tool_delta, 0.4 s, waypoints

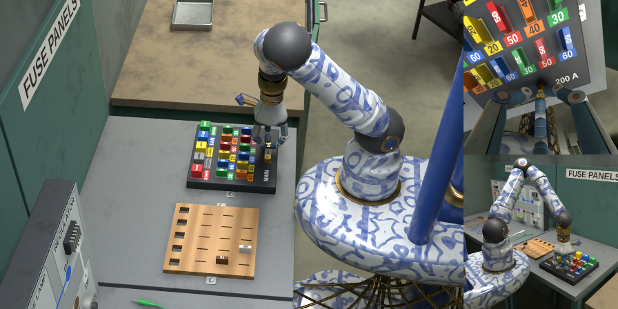R 114 1156 1311, 0 100 -1, 84 0 54, 12, tips 0 -14 145, 12 7 146, -12 7 145. Base. Camera 1212, 1 68 74, 100 -1 0

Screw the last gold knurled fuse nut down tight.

R500501503500500564499t500521487i472485479m527485480 B500500500
